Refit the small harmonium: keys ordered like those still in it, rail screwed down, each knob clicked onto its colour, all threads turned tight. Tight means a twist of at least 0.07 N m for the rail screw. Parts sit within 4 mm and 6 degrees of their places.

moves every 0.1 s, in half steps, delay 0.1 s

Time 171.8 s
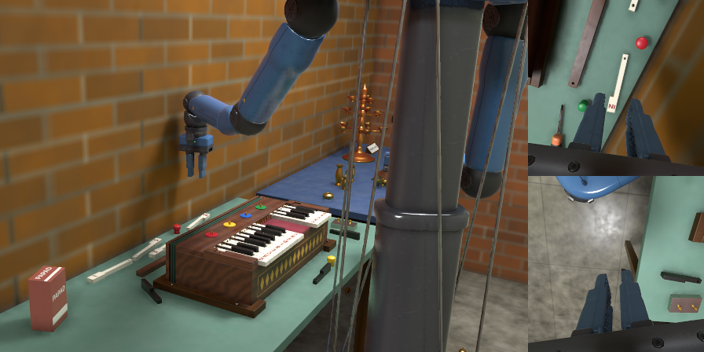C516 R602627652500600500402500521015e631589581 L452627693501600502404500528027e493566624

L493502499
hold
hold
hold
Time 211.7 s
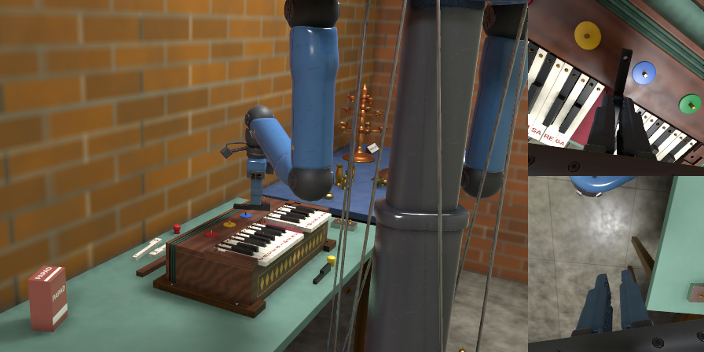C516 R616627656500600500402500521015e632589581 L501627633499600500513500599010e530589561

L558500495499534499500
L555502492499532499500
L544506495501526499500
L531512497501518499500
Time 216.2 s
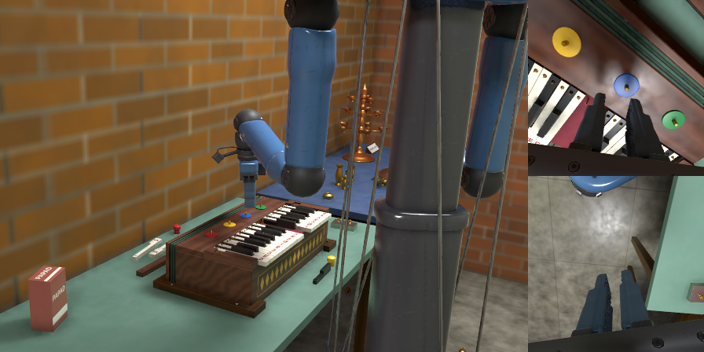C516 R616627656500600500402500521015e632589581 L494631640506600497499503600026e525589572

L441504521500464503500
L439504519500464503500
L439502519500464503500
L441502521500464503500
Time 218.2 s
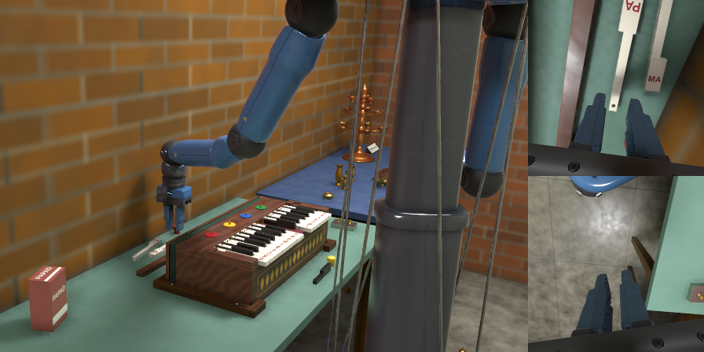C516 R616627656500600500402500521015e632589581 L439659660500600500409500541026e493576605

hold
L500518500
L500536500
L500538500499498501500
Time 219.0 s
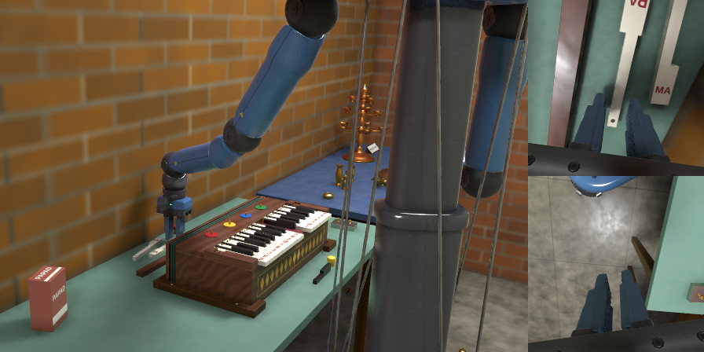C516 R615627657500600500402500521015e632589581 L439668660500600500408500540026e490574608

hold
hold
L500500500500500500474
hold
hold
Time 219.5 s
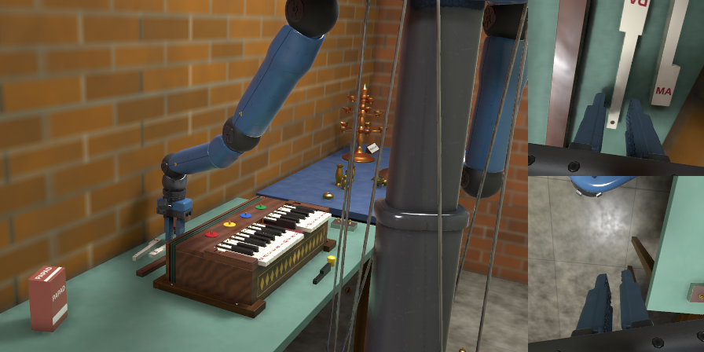C516 R616627656500600500402500521015e632589581 L439668660500600500408500540026e489573609

hold
hold
hold
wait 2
L500488500
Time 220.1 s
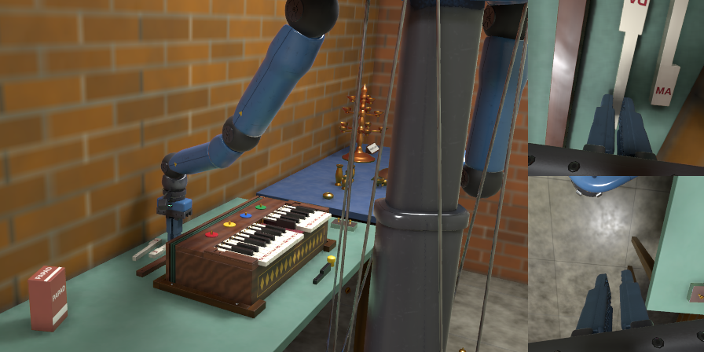C516 R616627656500600500402500521015e632589581 L439668660500600500408500540010e489573609

L501472499
L508456497500496500500
L517442494500490500500
L531426488500482500500
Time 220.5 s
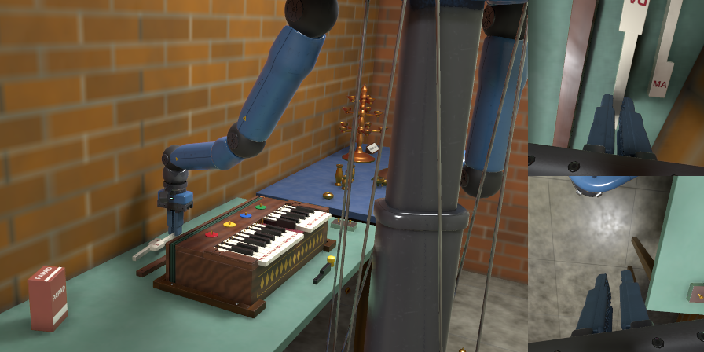C516 R615627657500600500402500521015e632589581 L440661659500600500407500538010e492576606

L542416482500474500500
L549412481499470499500
L552412481499468499500
L555422481499468499500
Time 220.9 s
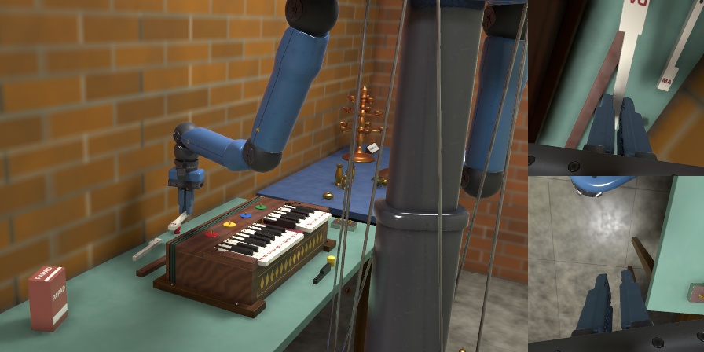C516 R616627656500600500402500521015e632589581 L450642656499600500402499519010e502583597

L556438479500466497500
L558460478500464497500
L559480477500462500500
L560492478500462500500
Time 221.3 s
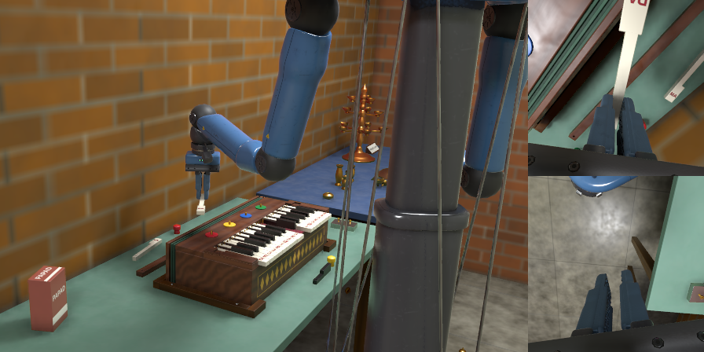C516 R615627657500600500402500521015e632589581 L462630651500600500400500492010e510586590

L562498476499464499500
L562500476499464499500
L560500478500462500500
L560500478500462500500
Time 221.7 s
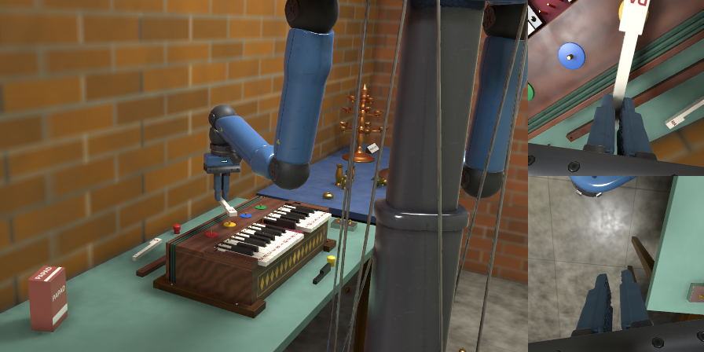C516 R616627657500600500402500521015e632589581 L476630646500600500407499464010e518589582

L559500477501464499500
L559500477501464499500
L560500478499464499500
L560500478499464499500
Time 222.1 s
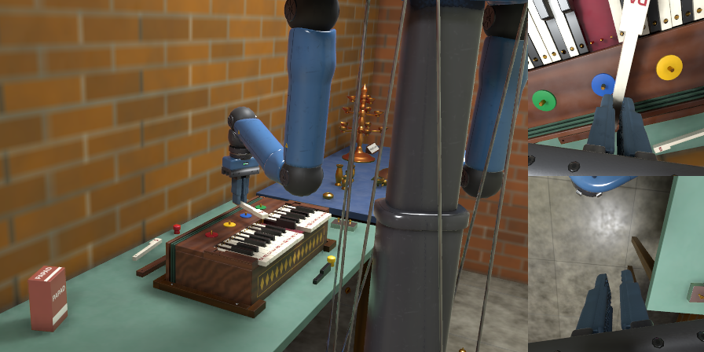C516 R616627656500600500402500521015e632589581 L490630640500600500421500439010e525589572

L560500478500462500500
L560500478500462500500
L556502479501466499500
L545508482500472497500
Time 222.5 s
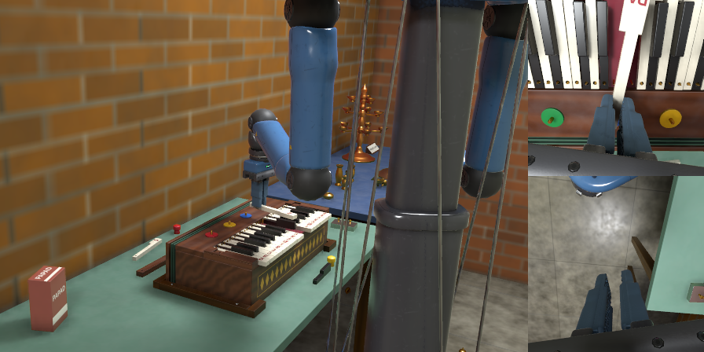C516 R616627657500600500402500521015e632589581 L503630635499600500441499419010e529589563

L532512487499480499500
L517514494500490500500
L506514497
L501508499
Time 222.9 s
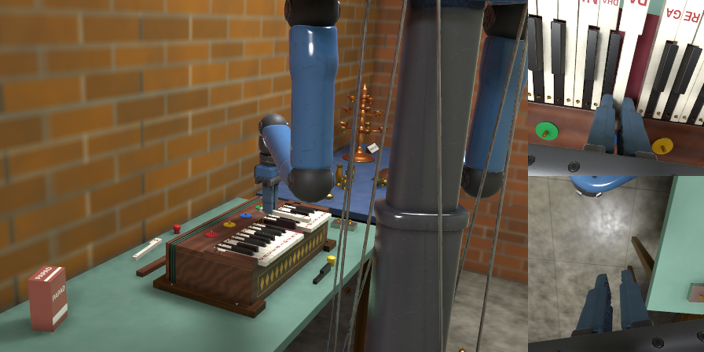C516 R616627656500600500402500521015e632589581 L509633633500600500452500413010e529588557

L500502500
hold
hold
L499506499
L499512499
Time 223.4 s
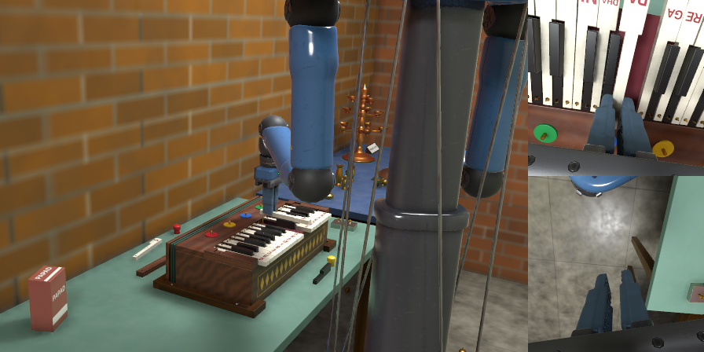C516 R616627656500600500402500521015e632589581 L509634633500600500451500413010e529588557

L499516499
L500518500
L500518500501500499500
L501514499
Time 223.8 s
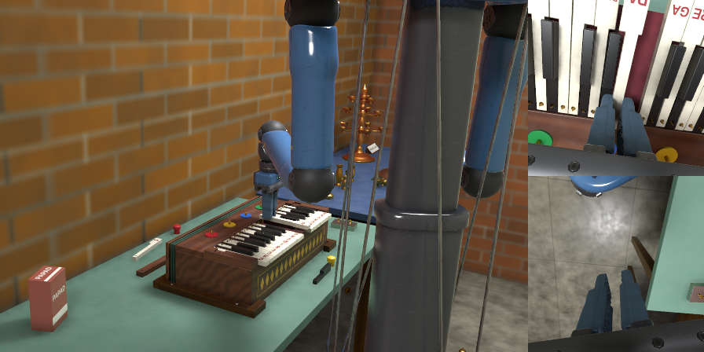C516 R616627656500600500402500521015e632589581 L509638633500600500451500413010e529588556

L500510500501498501500
L501506501503496506500
L501504501503496506500
L500502500
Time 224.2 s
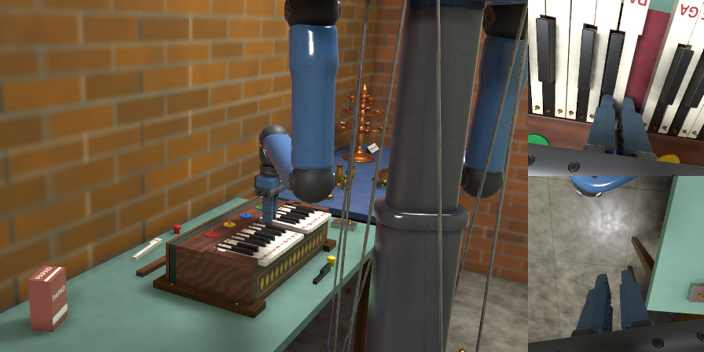C516 R616627657500600500402500521015e632589581 L509640633498600501453500412010e530588555

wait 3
L500500500500500500510
L500500500500500500504
hold
L500498500
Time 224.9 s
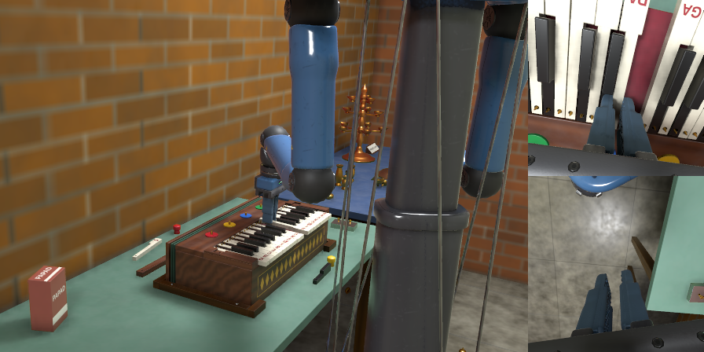C516 R616627656500600500402500521015e632589581 L509640633497600502454500411010e530588554

hold
hold
hold
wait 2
L500488500
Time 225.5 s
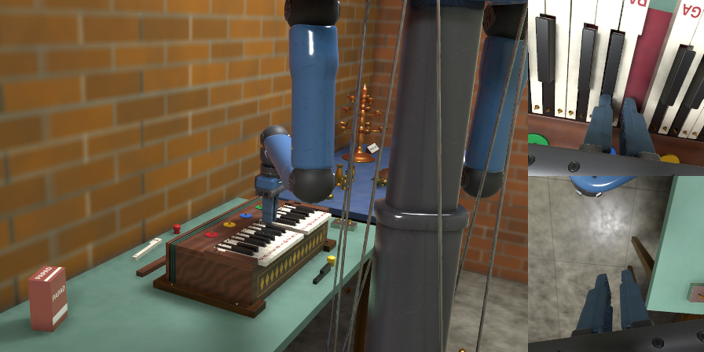C516 R616627656500600500402500521015e632589581 L509640633497600502454500411014e530588554

L501474501
L504460507499500499500
L506452514
L506456520497500497500
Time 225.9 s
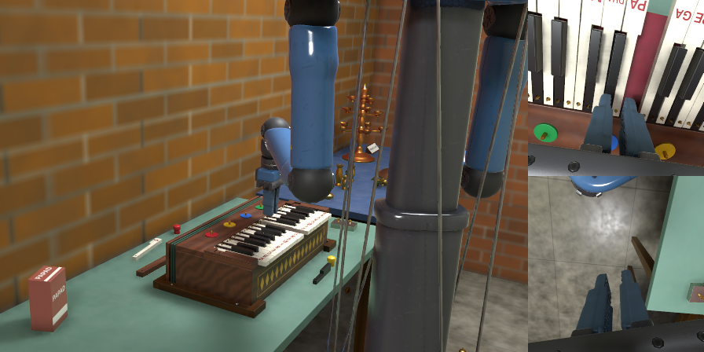C516 R616627656500600500402500521015e632589581 L510633634498600501454500411014e529588556

L506466523496500496500
L504480515
hold
hold
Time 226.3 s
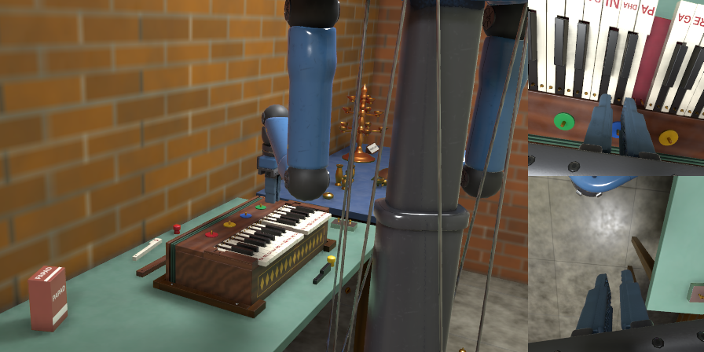C516 R616627657500600500402500521015e632589581 L511627638500600499454499411014e527589562

hold
B497502500
B488507499
B477513498
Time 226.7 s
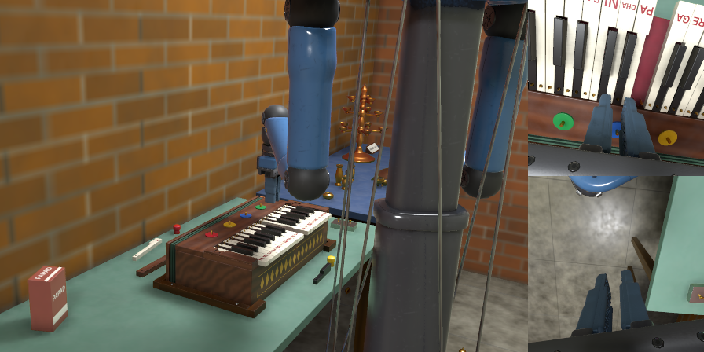C516 R615627656500600499402500521015e632589581 L511627637500600499454499411014e527589562

B469518497
B468518497
B473515497
B485509498
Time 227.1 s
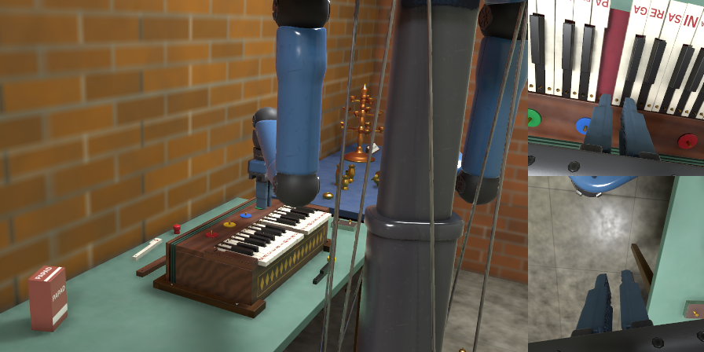C516 R609627641500600500402500522015e626589568 L504627623500600500453500412014e521589550

hold
hold
hold
hold
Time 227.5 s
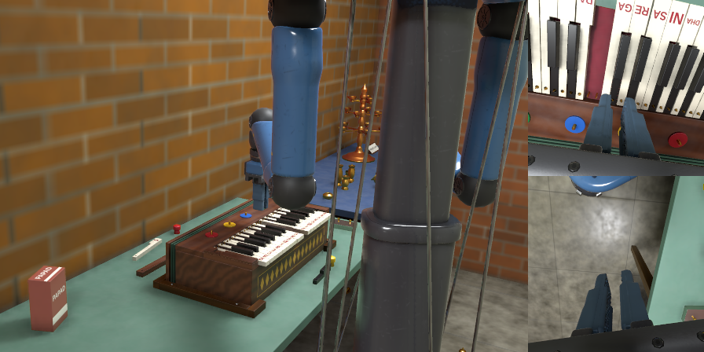C516 R608627640500600500402500522015e623589564 L503627622500600499453499412014e519589546

hold
hold
hold
hold
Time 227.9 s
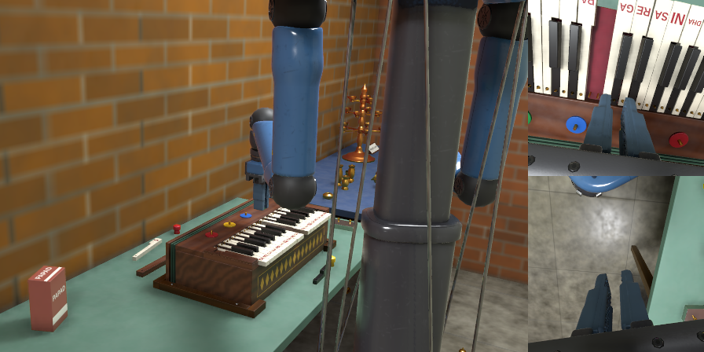C516 R608627639500600500402500522015e624589564 L503627621500600500453500412014e519589547

hold
hold
L483502500500508500512
L462502502500518500500
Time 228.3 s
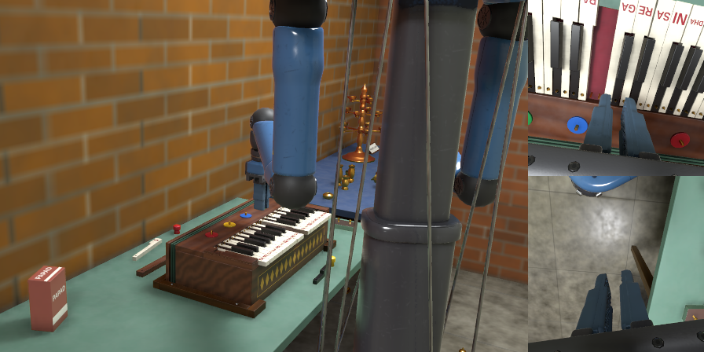C516 R608627640500600500402500522015e624589564 L503627622500600499452499412014e519589546

L443504504500526500500
L432508507500532500500
L428510511500536500500
L425508511500536500500
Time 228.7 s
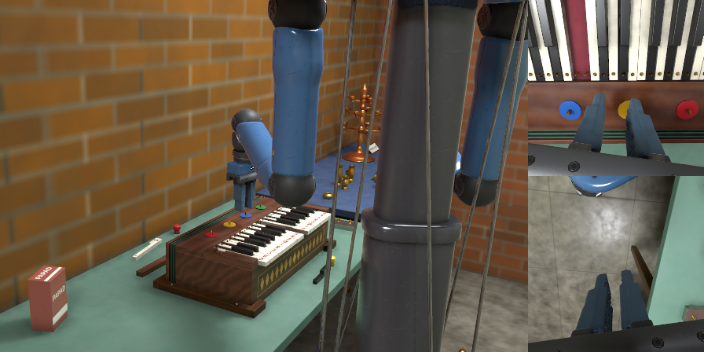C516 R608627639500600500402500522015e624589564 L490629623500600500434500425026e519589551

L424508510500536500500
L424508510501536501500
L424508510500536503500
L425508508499538501500
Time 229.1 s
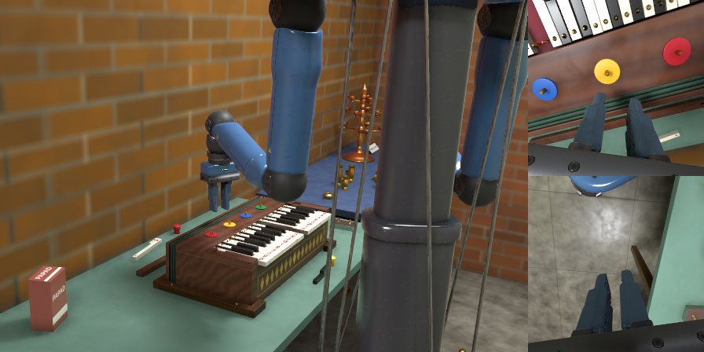C516 R608627640500600500402500522015e624589564 L473631626500600500416500446026e515589559

L425510508500538500500
L424514510501536501500
L425522511501536501500
L425530511500536500500
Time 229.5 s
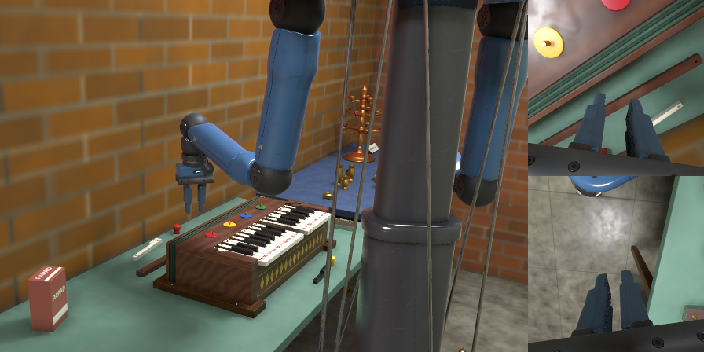C516 R608627640500600500402500522015e624589564 L456634628500600500404500472026e508588567

L424540510499536501500
L425546508500536503500
L425548508501538501500
L424548510501538501500
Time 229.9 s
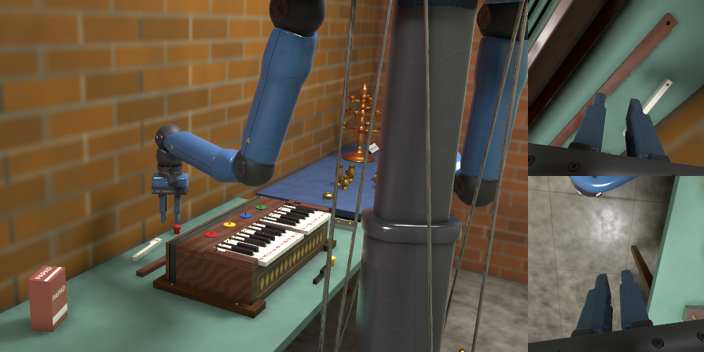C516 R608627640500600500402500522015e624589564 L439643630500600500400500500026e498585575

L427548510500536500500
L432546509500532500500
L445540508501526501500
L460532506500520503500
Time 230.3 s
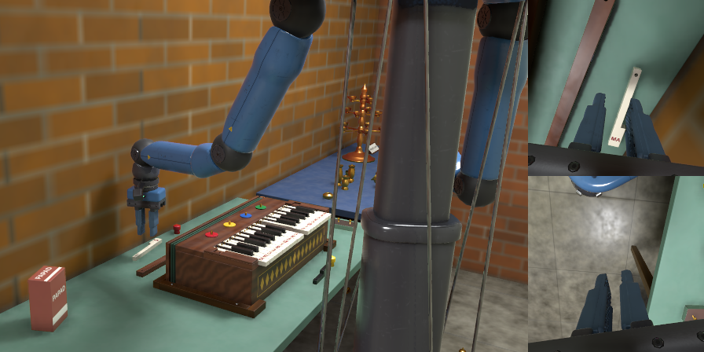C516 R608627640500600500402500522015e624589564 L423654633501600500403501526026e484579583

L480522503
L494514500501504501500
hold
hold
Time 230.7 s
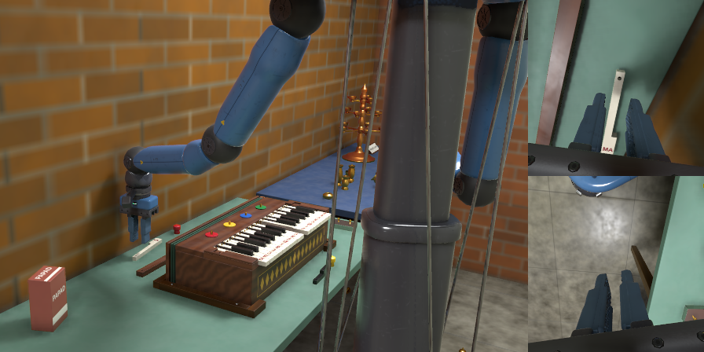C516 R608627640500600500402500522015e624589564 L419659633500600500406500533026e479575586

hold
hold
L499518499
L499536499
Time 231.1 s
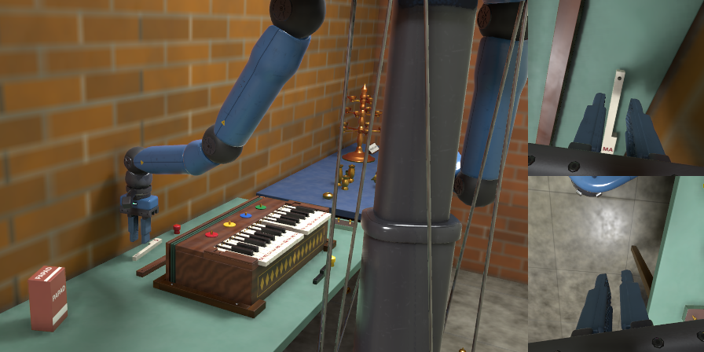C516 R608627640500600500402500522015e624589564 L419659633500600500406500533026e479575586

L499538499
L499530499
L499520499
L500512500
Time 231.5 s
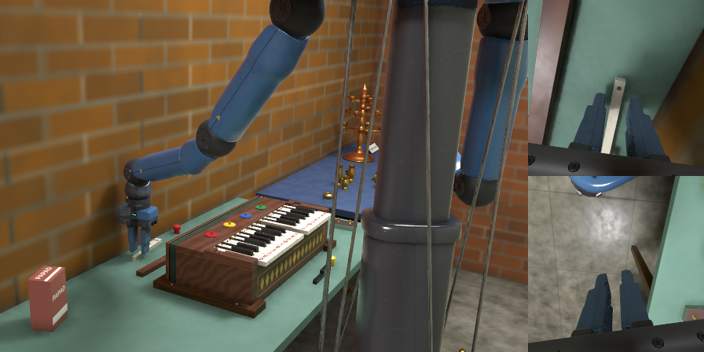C516 R608627640500600500402500522015e624589564 L419667633500600500406500533026e475572588

L500506500
hold
hold
hold
hold
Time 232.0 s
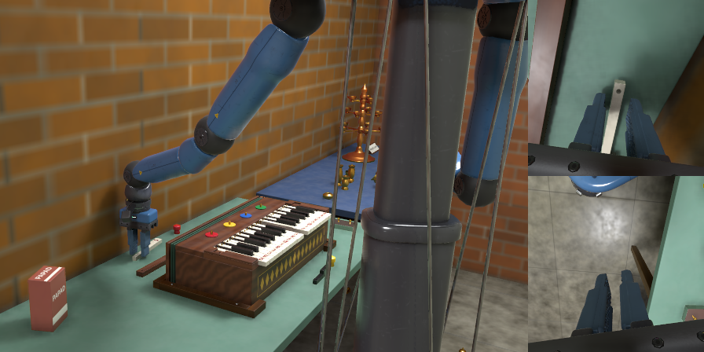C516 R608627640500600500402500522015e624589564 L418668633500600500406500533026e474571589

hold
L500498497
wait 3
L500500500500498500474
hold
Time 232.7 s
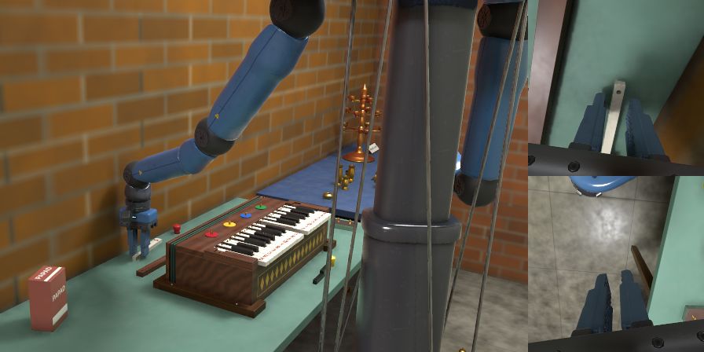C516 R608627640500600500402500522015e624589564 L418668632500600500406500533026e474571589

hold
hold
hold
hold
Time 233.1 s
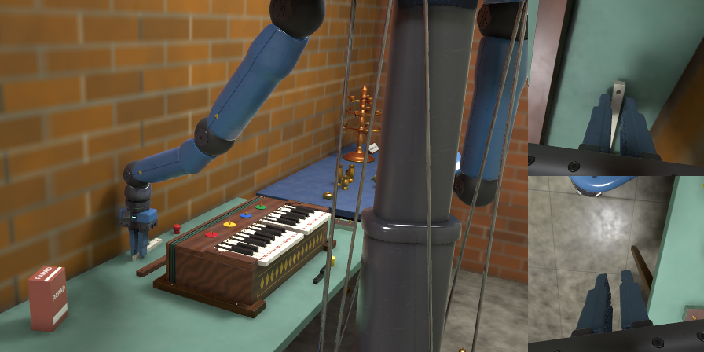C516 R608627640500600500402500522015e624589564 L418668632500600500405500532011e474571589

hold
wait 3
L500488500
L503474500500502500500
L511458500500506500500
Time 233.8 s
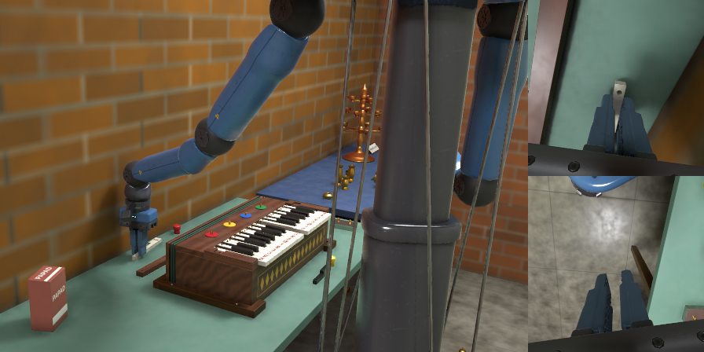C516 R608627640500600500402500522015e624589564 L418668632500600500405500532010e475572589

L521446498500512500500
L538436498500522500500
L555432498499530499500
L565430496499536499500
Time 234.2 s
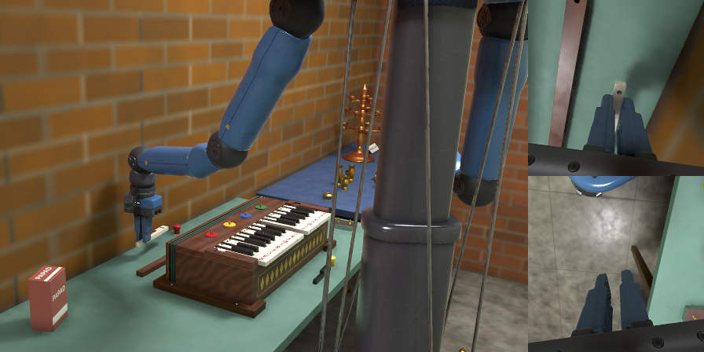C516 R608627640500600500402500522015e623589564 L423656632500600500409499541010e484579583

L566430498500538500500
L568430496500540500500
L568432496499538499500
L568444496499538499500
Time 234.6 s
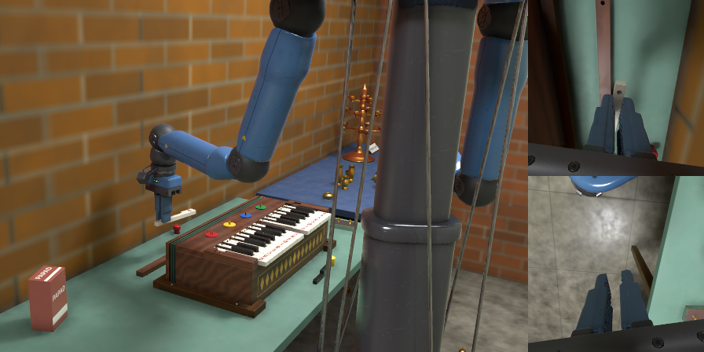C516 R608627640500600500402500522015e624589564 L438640631499600500424499565010e496585576

L566458498500540497500
L566474498500538497500
L566488498499538499500
L568496496500538500500
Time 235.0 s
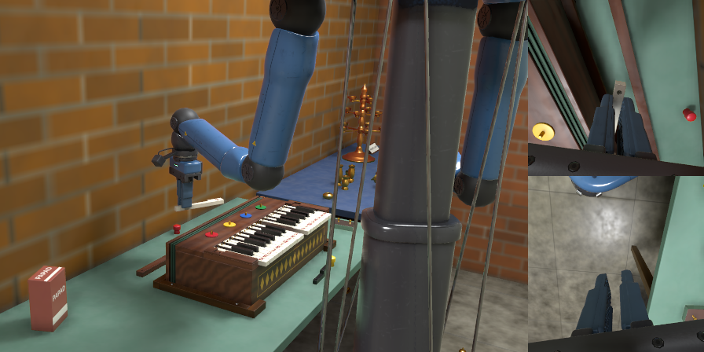C516 R608627640500600500402500522015e624589564 L453630631500600500446500584010e504587571

L568498496500538500500
L568500496500538500500
L565500496501538499500
L565500496500538497500
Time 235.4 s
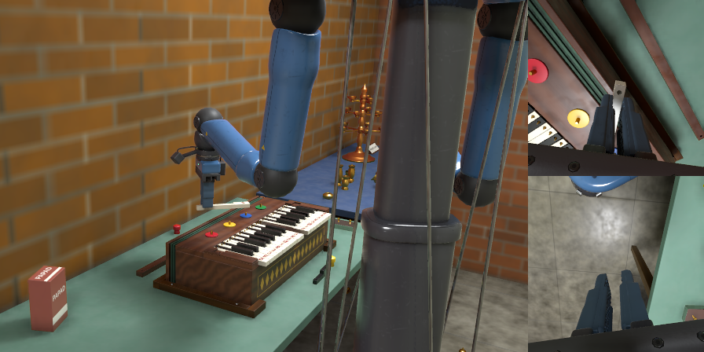C516 R608627640500600500402500522015e623589564 L468630630499600500474500596010e511589565

L566500498499538499500
L566500498500536500500
L566500498501536499500
L566500495500538497500
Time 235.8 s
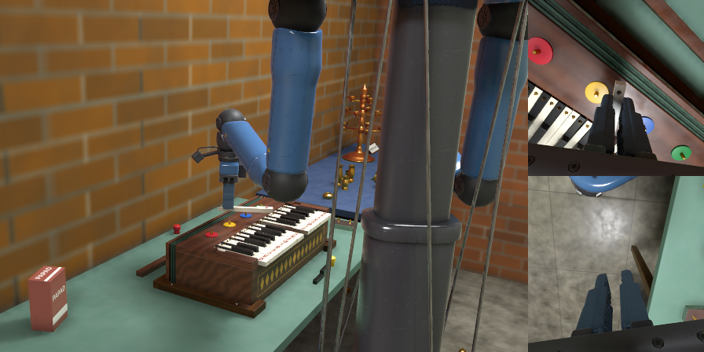C516 R608627640500600500402500522015e624589564 L483630629499600500502500600010e516589558

L566500495499538499500
L565500496500536500500
L561502498501534499500
L549506498501528499500
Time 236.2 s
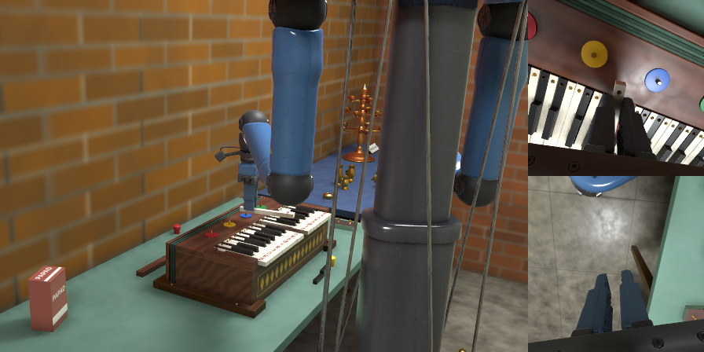C516 R608627640500600500402500522015e624589564 L496630628499600499528501596010e518589553

L537510499500522500500
L521514498499512499500
L507514498
L500508500
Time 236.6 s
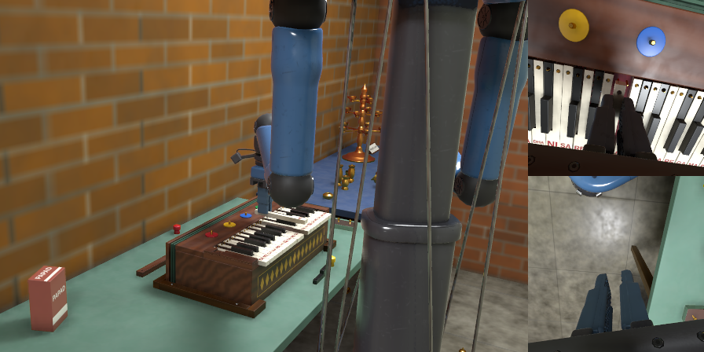C516 R608627640500600500402500522015e624589564 L506632627500600499547501588010e518589550

hold
L500500500
hold
L500500500
L500506500
